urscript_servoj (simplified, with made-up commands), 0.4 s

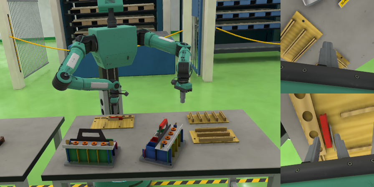R joints 62 39 -112 128 -134 75 41, 316 -140 73, 1 -1 -100, 85 -53 1, 31. L joints 79 20 -85 61 81 -85 -45, 741 135 231, -1 -2 -100, -100 -7 1, 0. Torso joints 839. Base. Camera 1870 -775 815, -83 45 -34, 49 87 -5
right: servoj([1.0849, 0.6874, -1.9599, 2.2319, -2.3327, 1.3175, 0.7215])
right: rq_move(183)
left: servoj([1.3719, 0.3464, -1.4897, 1.0655, 1.4170, -1.4790, -0.7866])
left: rq_move(255)
set_torso([0.839])
set_base([0.000, 0.000, 0.0000])

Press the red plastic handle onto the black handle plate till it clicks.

right: servoj([1.0700, 0.6336, -1.9434, 2.1669, -2.3111, 1.3049, 0.7107])
set_base([0.000, 0.000, 0.0004])
